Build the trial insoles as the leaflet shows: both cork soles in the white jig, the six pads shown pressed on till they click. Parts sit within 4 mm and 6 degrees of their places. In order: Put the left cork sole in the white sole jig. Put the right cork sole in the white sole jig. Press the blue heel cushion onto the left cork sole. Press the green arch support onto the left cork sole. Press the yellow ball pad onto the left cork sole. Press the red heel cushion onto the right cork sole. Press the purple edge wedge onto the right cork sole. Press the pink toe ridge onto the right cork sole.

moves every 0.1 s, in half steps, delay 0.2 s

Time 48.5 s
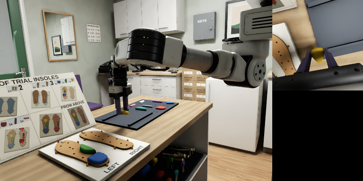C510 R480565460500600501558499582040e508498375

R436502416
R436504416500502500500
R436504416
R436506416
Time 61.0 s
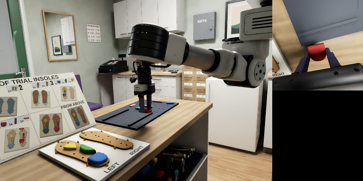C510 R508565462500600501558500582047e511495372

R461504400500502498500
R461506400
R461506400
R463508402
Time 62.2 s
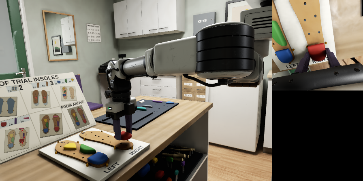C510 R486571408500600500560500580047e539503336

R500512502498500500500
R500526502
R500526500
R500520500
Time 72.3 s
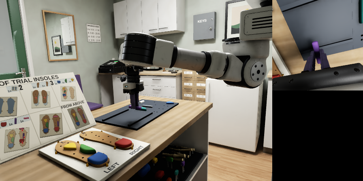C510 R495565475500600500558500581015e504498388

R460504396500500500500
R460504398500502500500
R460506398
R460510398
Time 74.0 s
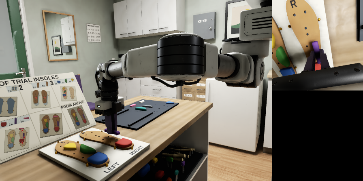C510 R474574424499600500559501581015e524505349

R500512500
R500514500
R500516500
R500522500
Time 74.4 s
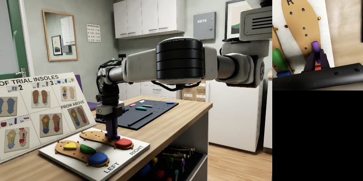C510 R474578424498600499559502581015e523507349

R500526500
hold
hold
R500510500
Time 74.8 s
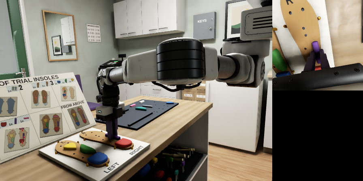C510 R474578424498600499559502581015e523507349

R500496500
R500494500
R500494500
hold
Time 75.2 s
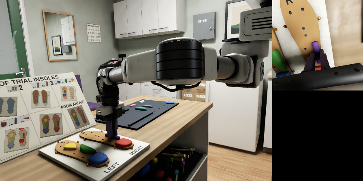C510 R474578424499600499559502581015e523507349

hold
R500504500
R500506500500500500512
hold
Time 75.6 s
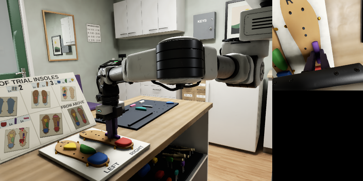C510 R474577424498600499559502581015e523506349

hold
hold
hold
hold
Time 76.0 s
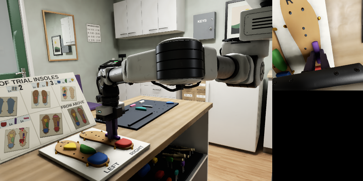C510 R474578424499600499559502581017e523507349

R500498500
R500482500
R502468508
R504466536
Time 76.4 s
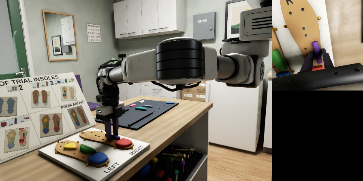C510 R474577424499600499559502581027e523507349

R507470568
R510478590500498500500
R513486602500498500536e452498566
R514490606
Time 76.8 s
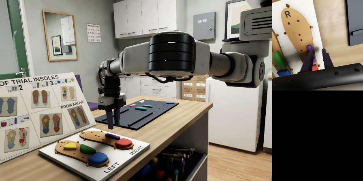C510 R475570434498600499559502581027e520503354

R512492606
R512494606502498500500
R511496604
R513498604500498500500
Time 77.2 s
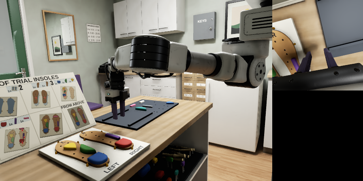C510 R478568457499600499558501581045e510502370

R514498606
R512498606
R512500606
R512502606502498500500
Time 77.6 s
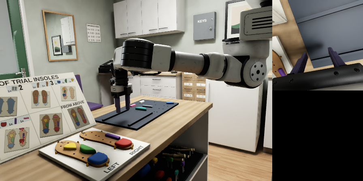C510 R481567480499600499557501582063e503502390

R512502606
R514502606
R514502606
R512504606
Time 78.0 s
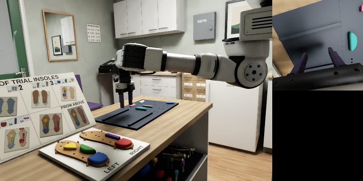C510 R484568504500600500556500583063e500504412

R512506606500498502500
R512508606
R511510604
R510512596
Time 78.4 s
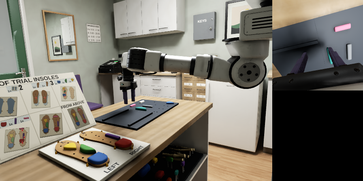C510 R488569527500600499556501583063e504506436

R507514587
R506518564502498502500
R503520540
R498514519
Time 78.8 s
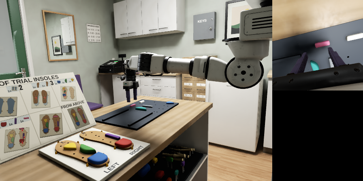C510 R490572547500600499556500583063e514510459

hold
hold
hold
hold
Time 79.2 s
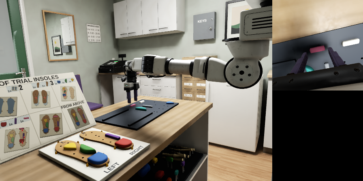C510 R491574551500600500555500584063e518513465

hold
R498498500
hold
hold
hold
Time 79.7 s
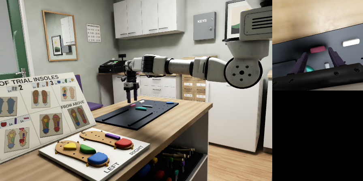C510 R490574551500600500555500584063e518513464

R502512498
R502524498500500498500
R500530498
R502526500
R502518500
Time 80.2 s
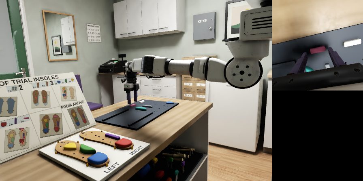C510 R490576550500600500555500584063e518514464

R500512500
hold
hold
R500500500500500500476
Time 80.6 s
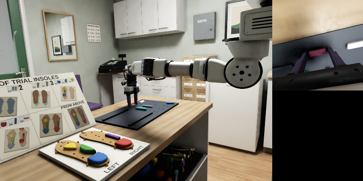C510 R491581550501600500555500584063e518516465

hold
hold
hold
hold
hold
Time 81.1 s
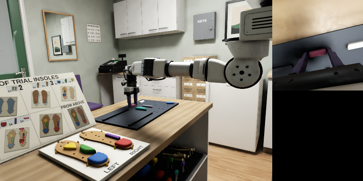C510 R491581550501600500555500584051e518516465

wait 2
R500482500
R497464497
R490454474
R481456445
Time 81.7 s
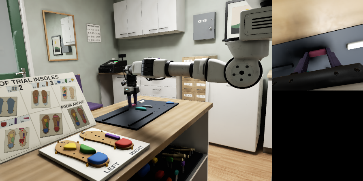C510 R491580550501600500555500584051e518516464

R472462422500502500500
R467472411
R466480405
R466484403500502498500
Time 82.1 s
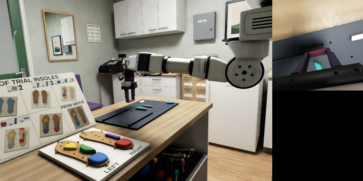C510 R487570540500600500555500583051e510509453

R466486403
R466490403
R464494404
R464494404498502498500
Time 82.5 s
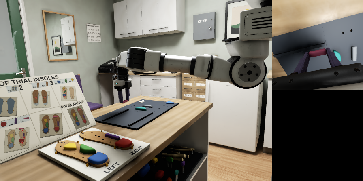C510 R479566519500600501556500583051e503505432

R463494402e495500415
R465496401500502500500
R466498403
R464498404
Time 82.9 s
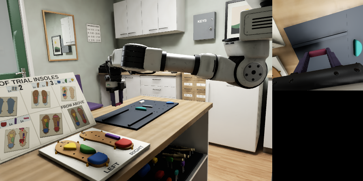C510 R471565498500600500557500582051e500504413

R464500404
R466502403500502498500
R466504403
R464506404498502500500
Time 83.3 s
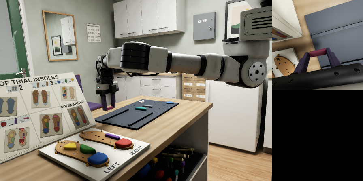C510 R463565476500600500558500582051e501504395

R464506404
R466508405500502500500
R467512411
R472516420
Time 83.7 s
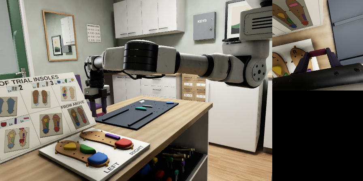C510 R455566455500600500559500581051e505504380

R478520441
R485520462
R494512483
R499504496
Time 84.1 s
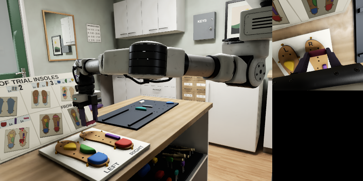C510 R449569438500600500560500580051e508506371

R500500500
hold
R500502500
R500514500
R502528502498500502500
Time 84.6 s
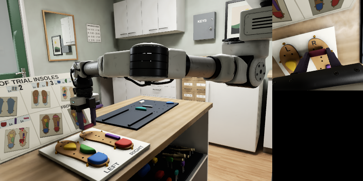C510 R448571436500600500560500580051e509507370

R502528502
R500522500
R500514500
R500512500
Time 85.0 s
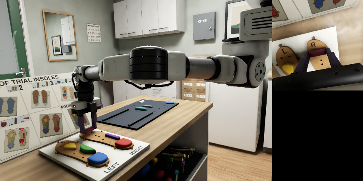C510 R448576436499600499560501580051e509509370

R500514500
R500516500
R500522500
R500526500
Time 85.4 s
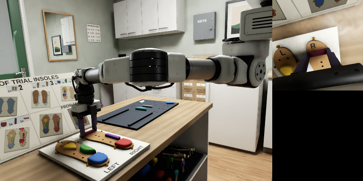C510 R448578436499600499560501580051e509510370

hold
hold
R500510500
R500496500
R500494500
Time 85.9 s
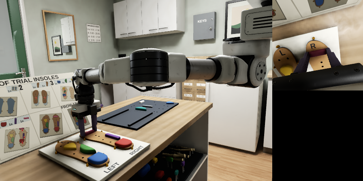C510 R448578436499600500560501580051e508510370

R500494500
hold
R500498500
hold
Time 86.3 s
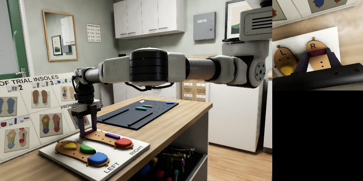C510 R448577436499600499560501580051e509510370

hold
hold
R502498500
hold
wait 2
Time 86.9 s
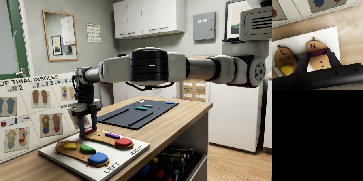C510 R448577436499600499560501580051e509510370

R500504500
R500508500500500500511
hold
hold
hold
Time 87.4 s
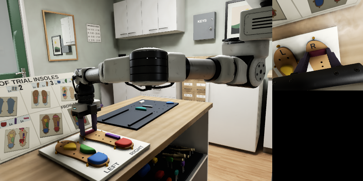C510 R448578436499600500560501580051e509510370

R500498500
R500482500
R502460498
R511438493
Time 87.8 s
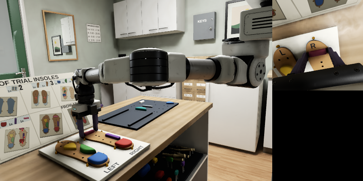C510 R448578436499600500560501580062e509510369

R521424485500500500518
R535418474
R545422465e533466457
R544438467e534472459
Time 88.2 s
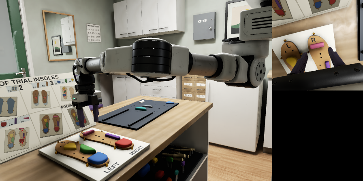C510 R450565434498600500560501580062e511503367

R535460474
R519480485
R507494496
R502500500500500498500
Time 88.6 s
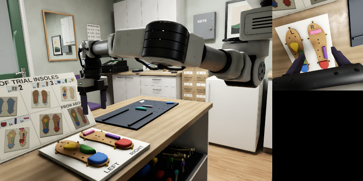C510 R459552427498600500560502580080e518496358

hold
hold
hold
hold
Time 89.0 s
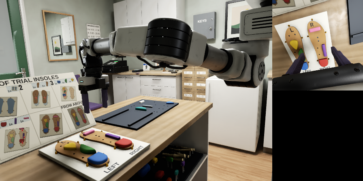C510 R460551427499600499560501580080e519496358

hold
R498502500
hold
hold
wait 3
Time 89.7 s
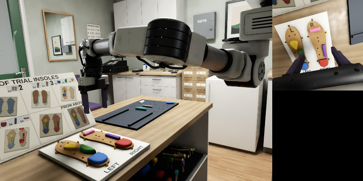C510 R460551427499600499560501580080e518496358

hold
hold
hold
hold
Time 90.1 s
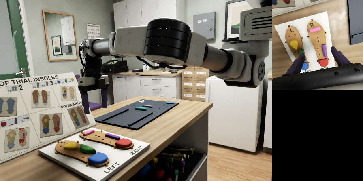C510 R460551427499600499560501580080e518496358

hold
hold
hold
hold
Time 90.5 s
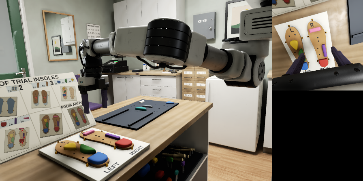C510 R460551427499600499560501580080e518496358

done
